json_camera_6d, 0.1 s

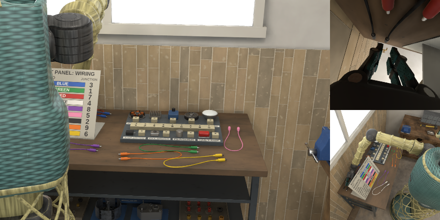R -615 -37 2127, -89 41 19, -5 34 -94, 22. Base. Camera 775, 2 -94 -35
{"arm": {"position": [-0.615, -0.037, 2.127], "rotation": [0.449, 0.847, 0.284, -0.049, 0.341, -0.939], "gripper": 0.022}, "base": [0.000, 0.000, 0.000]}

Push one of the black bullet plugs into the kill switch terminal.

{"arm": {"position": [-0.636, -0.027, 2.134], "rotation": [0.451, 0.845, 0.285, -0.050, 0.343, -0.938], "gripper": 0.022}, "base": [0.000, 0.000, -0.001]}
